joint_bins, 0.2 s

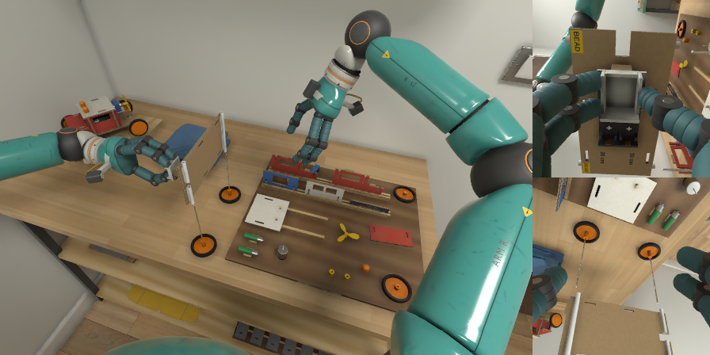R joints 131 71 -74 81 -53 93 35, 544 -156 253, -7 40 -91, -98 -19 -1, 84, tips 0 -51 145, 12 50 146, -12 50 147. L joints 110 84 -88 98 14 67 74, 473 107 231, -26 -97 0, 0 0 -100, 25, tips 0 21 145, 12 -21 146, -12 -21 146. Torso joints 355. Base. Camera 63 -92 621, 71 0 -71, 3 -100 3

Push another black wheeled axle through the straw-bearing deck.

128 128 128 128 128 128 128 170 128 128 128 128 128 128 128 128 128 124 124 128 124 128 129 124 20 128 128 128 128 128 128 128 128 128 128 128 128 128
